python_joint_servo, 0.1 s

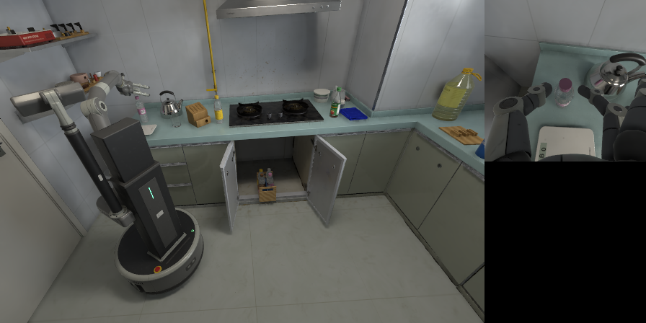R joints 20 22 -35 68 -7 51 82, 582 -557 1065, 42 -64 -64, -82 -57 3, 47, tips 0 -37 176, 30 124 157, 0 34 178, -30 122 159. Torso joints 447. Base. Camera -1088 468 1605, 45 -68 -59, -86 -51 -6
arm.servo_j([0.345, 0.382, -0.603, 1.187, -0.121, 0.893, 1.424])
arm.gripper.move(0.047)
arm.move_thumb(0.000, -0.037, 0.176)
arm.move_index(0.030, 0.124, 0.157)
arm.move_middle(0.000, 0.034, 0.178)
arm.move_ring(-0.030, 0.122, 0.159)
torso.move(0.447)
base.move(0.000, 0.000, 0.000)

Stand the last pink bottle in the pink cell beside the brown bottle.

arm.servo_j([0.364, 0.412, -0.592, 1.192, -0.088, 0.849, 1.427])
arm.gripper.move(0.048)
arm.move_thumb(0.000, -0.036, 0.176)
arm.move_index(0.030, 0.125, 0.157)
arm.move_middle(0.000, 0.034, 0.179)
arm.move_ring(-0.030, 0.125, 0.157)
